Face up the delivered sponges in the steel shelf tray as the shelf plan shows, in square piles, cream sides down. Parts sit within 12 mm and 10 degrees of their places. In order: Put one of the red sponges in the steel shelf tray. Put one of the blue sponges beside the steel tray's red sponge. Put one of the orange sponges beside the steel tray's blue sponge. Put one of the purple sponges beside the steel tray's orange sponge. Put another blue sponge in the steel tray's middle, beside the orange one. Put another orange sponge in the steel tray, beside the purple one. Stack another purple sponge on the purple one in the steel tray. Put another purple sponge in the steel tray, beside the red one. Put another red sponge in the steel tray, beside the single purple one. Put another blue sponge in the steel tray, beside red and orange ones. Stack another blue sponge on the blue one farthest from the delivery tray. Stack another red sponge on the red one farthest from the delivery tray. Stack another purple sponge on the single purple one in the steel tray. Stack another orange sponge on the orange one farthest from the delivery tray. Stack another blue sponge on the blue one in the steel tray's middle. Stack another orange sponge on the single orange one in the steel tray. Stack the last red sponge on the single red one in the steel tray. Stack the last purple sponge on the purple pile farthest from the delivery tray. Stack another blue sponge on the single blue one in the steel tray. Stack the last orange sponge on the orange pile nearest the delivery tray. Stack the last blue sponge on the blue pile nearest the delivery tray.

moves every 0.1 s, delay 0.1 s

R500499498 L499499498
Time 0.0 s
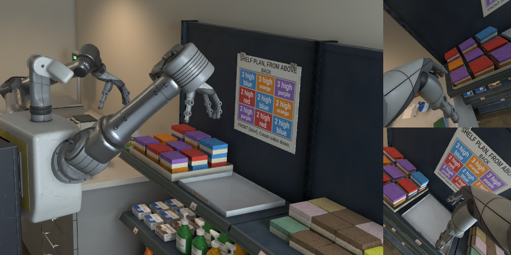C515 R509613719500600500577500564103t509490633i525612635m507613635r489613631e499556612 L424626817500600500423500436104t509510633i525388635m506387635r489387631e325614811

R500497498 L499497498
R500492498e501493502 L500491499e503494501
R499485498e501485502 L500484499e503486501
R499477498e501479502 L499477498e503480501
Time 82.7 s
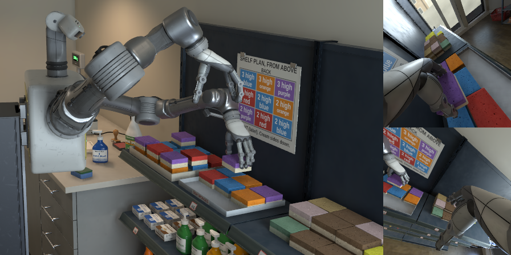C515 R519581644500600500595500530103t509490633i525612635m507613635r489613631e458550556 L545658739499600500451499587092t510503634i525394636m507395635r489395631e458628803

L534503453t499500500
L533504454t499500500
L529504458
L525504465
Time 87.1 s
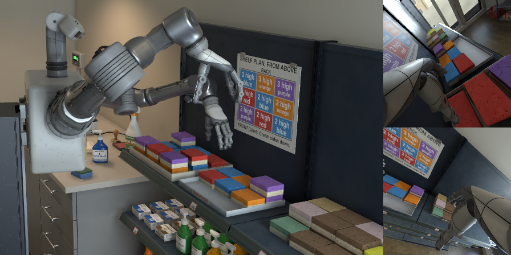C515 R519581645500600500595500530103t509490633i525612635m507613635r489613631e458550556 L525655792502600502452499588104t508512632i525386634m507385634r489384630e433624827

L471502551
L471501551501500500500
L472501551501500499500e475490512
L472502550e476488511
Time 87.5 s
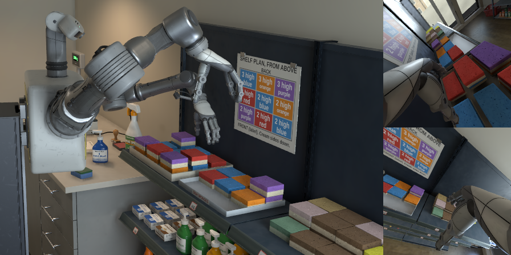C515 R519581645500600500595500530103t509490633i525612635m507613635r489613631e458550556 L515656810502600503453499588104t508512632i525386634m507385634r489384630e420622834

L472501551502500500500e479491508
L472501551e483491507
L472501550502501500500e483492505
L472501549
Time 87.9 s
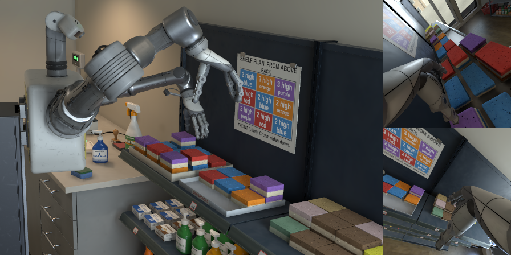C515 R518581645500600500595500530103t509490633i525612635m507613635r489613631e458550556 L505657832504600505453498588104t508512632i525386634m507385634r489384630e409618838

L475501544
L478501537501500500500
L485500525
L490500515
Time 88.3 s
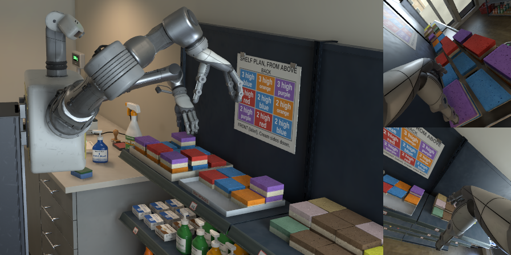C515 R518581645500600500595500530103t509490633i525612635m507613635r489613631e458550556 L494658852505600505454497589104t508512632i525386634m507385634r489384630e404615840

L495500506501500500500
L498499501
hold
hold
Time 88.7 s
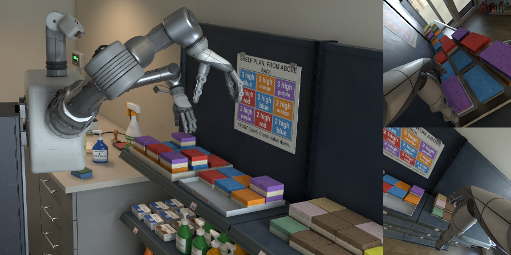C515 R519581645500600500595500530103t509490633i525612635m507613635r489613631e458550556 L493658855505600506454497589104t508512632i525386634m507385634r489384630e404615840

hold
hold
hold
L500499498
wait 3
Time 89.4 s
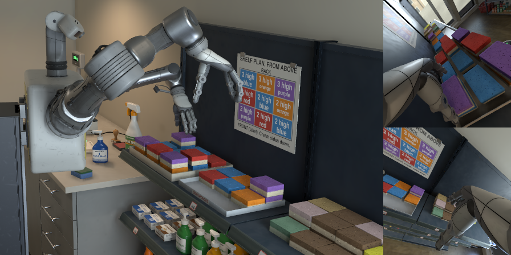C515 R518581645500600500595500530103t509490633i525612635m507613635r489613631e458550556 L493658855505600506454497589104t508512632i525386634m507385634r489384630e404615840

L498508499
L498517499t500498501i500500501m500501501r500502501
L498522499m499500500r500503501
L499519499t500493502i500503501m500502500r500506501
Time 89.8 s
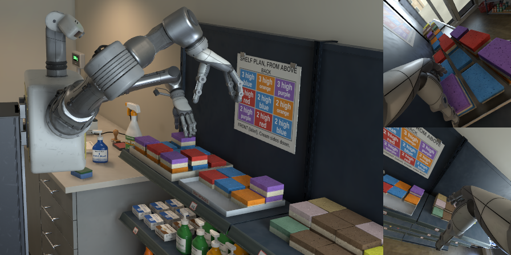C515 R518581645500600500595500530103t509490633i525612635m507613635r489613631e458550556 L493663855504600506454497589104t509512632i525385634m507385634r489385631e404616839

L500514499t500497501i500503501m500503501r500502501
L499508499t501496501i500504501m500504501r500504500
Lt500502499i500498499r500503500
L498501499m500504500
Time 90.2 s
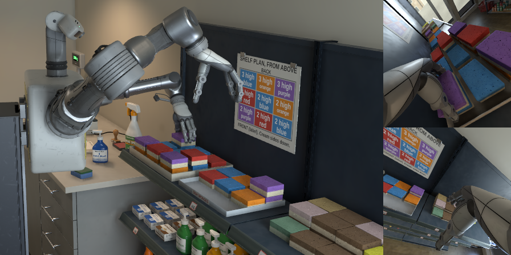C515 R519581645500600500595500530103t509490633i525612635m507613635r489613631e458550556 L493668855505600506454497589104t509509633i525388635m506389635r489390631e404619839

Lt500497501i500501500m500501500r500501500
Lt500491502i500506502m500503500r500502500
L499493499t500490503
L499484498t500491502i500505502m500505500
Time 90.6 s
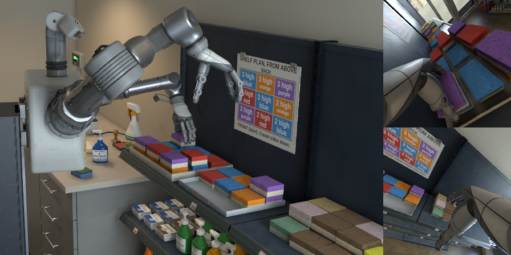C515 R518581645500600500595500530103t509490633i525612635m507613635r489613631e458550556 L493668855504600506454497589102t509508634i525389635m506391635r489391631e404620839

L500473492t500492502r500503501
L501467483t500492502
L504472467t500492501e494489503
L505482453t500492501r500501500
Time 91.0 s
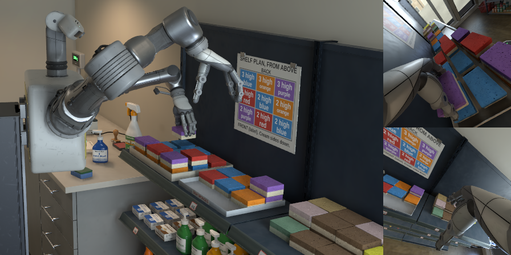C515 R518581645500600500595500530103t509490633i525612635m507613635r489613631e458550556 L493658851505600506454496589100t509507634i525389635m506393635r489393632e402616840

L506492444t499493501
L507497442t499495501i499504501r500501500
L507499441t499495500i499505501m500503500
L507499441t499494501
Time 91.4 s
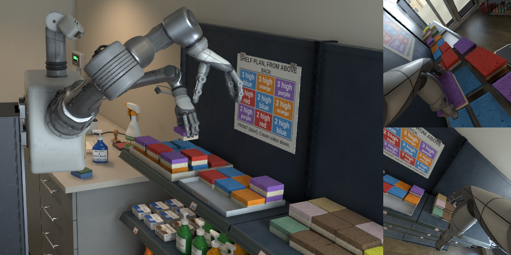C515 R518581645500600500595500530103t509490633i525612635m507613635r489613631e458550556 L496655829504600507454496588096t510505634i525391636m506394635r489394632e400615840

L507499440499499499500t499494501i500503501
L507499440t499495500i500502500
L507499441t498497500i500502500
L507499441t498496500i500503500m500503500
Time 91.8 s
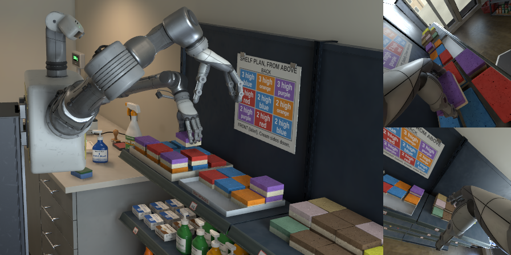C515 R519581645500600500595500530103t509490633i525612635m507613635r489613631e458550556 L499655805505600507453496588093t510503634i525392636m506395635r489394632e402619839

L507499441499500500500t498498500i500501500m500501500
L507499442t498498500m500502501
L507499441t498498500
L506499441t498499500m500501500
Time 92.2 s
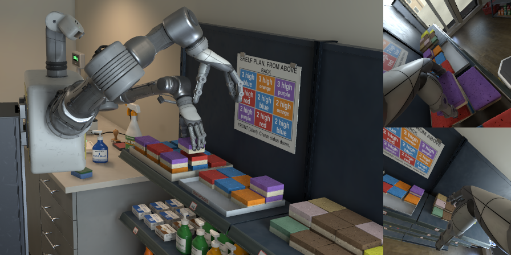C515 R519581645500600500595500530103t509490633i525612635m507613635r489613631e458550556 L502655781504600507452496588092t510503634i525393636m506395635r489394632e411623836

L506498442t499499500i500499500r500499500
L506499442t499500500
L506500443t499500500
L506504445500499499500t499500500i500501500
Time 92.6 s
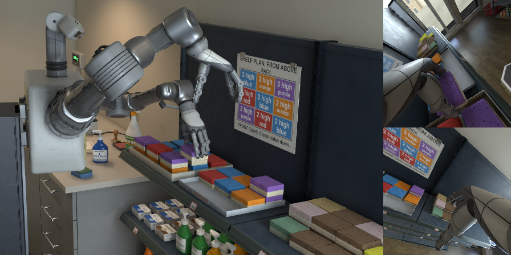C515 R519581645500600500595500530103t509490633i525612635m507613635r489613631e458550556 L505655757504600507453496588093t510503634i525392636m506395635r489393632e425629829

L505513455t499499500r500499500
L503521469
L500521485499500500500
L498516496r500499500
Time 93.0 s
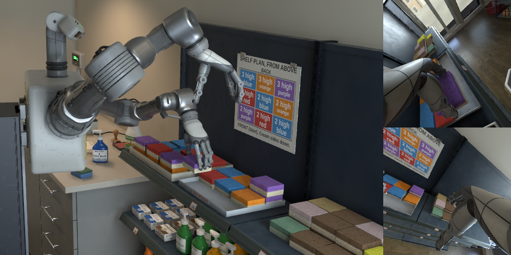C515 R519581644500600500595500530103t509490633i525612635m507613635r489613631e458550556 L507661740504600507452495587093t510504634i525393636m506395635r489392632e436635820

L498508501
L498503501
Lr500499500
hold
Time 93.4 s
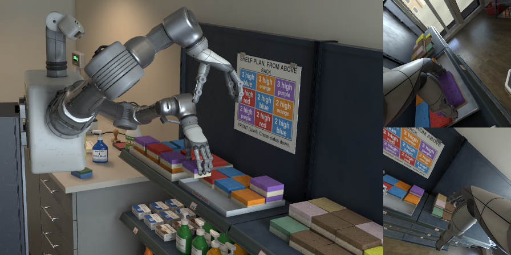C515 R518581645500600500595500530103t509490633i525612635m507613635r489613631e458550556 L507664740504600507452496587093t510504634i525393636m506395635r489392632e435638819

hold
Lr500499500
L498499502
hold
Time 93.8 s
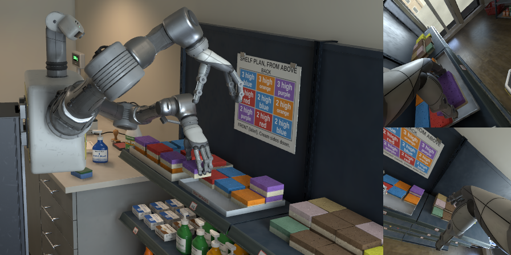C515 R519581644500600500595500530103t509490633i525612635m507613635r489613631e458550556 L507664739504600507452496588093t510504634i525393636m506395635r489391632e435638819

L498499502r500499500
hold
hold
Lr500499500
L499502500
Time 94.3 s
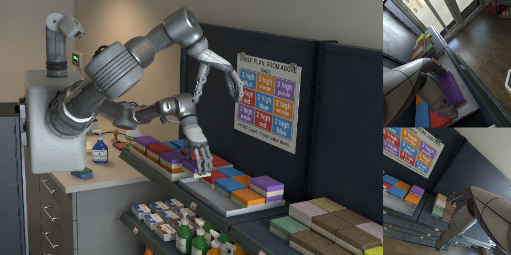C515 R519581644500600500595500530103t509490633i525612635m507613635r489613631e458550556 L507664740504600507452496588093t510504634i525393636m506395635r489390632e435638819

L499507501499500501500
L499515501r500499500
L499521501499500501500
L499523501
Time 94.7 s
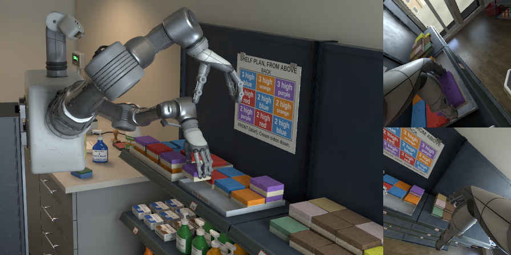C515 R519581644500600500595500530103t509490633i525612635m507613635r489613631e458550556 L507668740503600506452496588093t510504634i525393636m506395635r489389632e434639819

L498521502r500499500
L497515502
L497509502t500500501m500500501r500501500
L498504502t500501500i500499500m500499500r500500499
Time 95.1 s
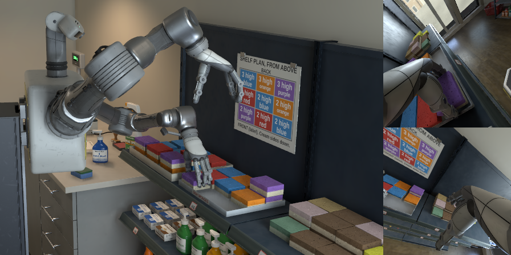C515 R519581644500600500595500530103t509490633i525612635m507613635r489613631e458550556 L506676741503600505452496588093t510504634i525393636m506395635r489388632e431644818

Lt500501500m500499500r500499499
Li500498500m500499499r500498499
Lt500502500i500498500m500498500r500498499
L498497500t499505499i500495499m500495500r500495498
L498493500t499508498i500494498m500492499r500493496
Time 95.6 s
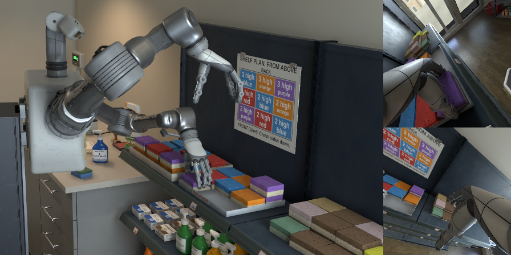C515 R519581644500600500595500530103t509490633i525612635m507613635r489613631e458550556 L506677741503600505452497588098t509506634i525391635m506393635r488387631e431644818

L498483501t499505498r500495497
L498471501i500498499r500498499
L495464507r500501501
L489465517t500499500i500501500
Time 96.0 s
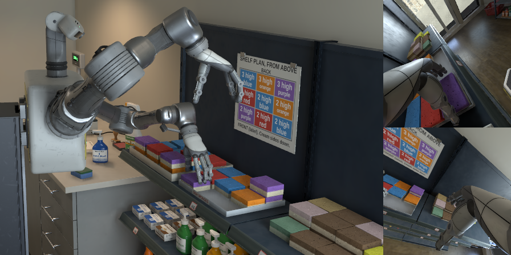C515 R519581644500600500595500530103t509490633i525612635m507613635r489613631e458550556 L506671741503600505452497588104t508513632i525385634m506386634r488381627e432641819

L482474530499500501500r500502502
L475484541r500503502
L471492548498499501500
L470497550
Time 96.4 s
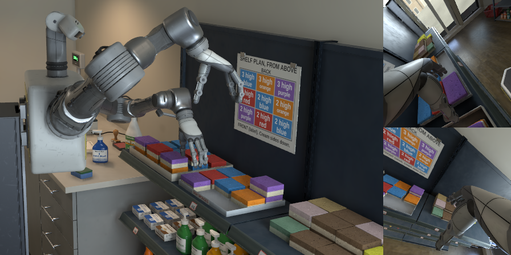C515 R519581644500600500595500530103t509490633i525612635m507613635r489613631e458550556 L500660752503600505452497588104t509512632i525386634m506385634r488383629e425632827

L470498550e451485520
L471498549499500501500
L471498549
L471499549499499502500
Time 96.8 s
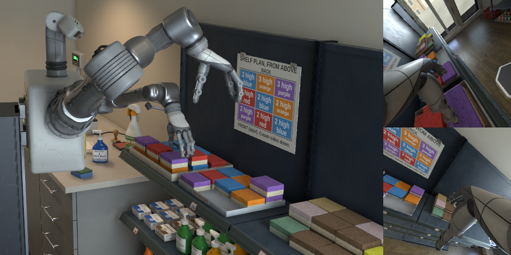C515 R518581645500600500595500530103t509490633i525612635m507613635r489613631e458550556 L489658772503600503451499587104t509512632i525386634m506385634r488384630e404626837

L470498549499499502500
L471498549
L473498545499500501500
L476499540499499501500
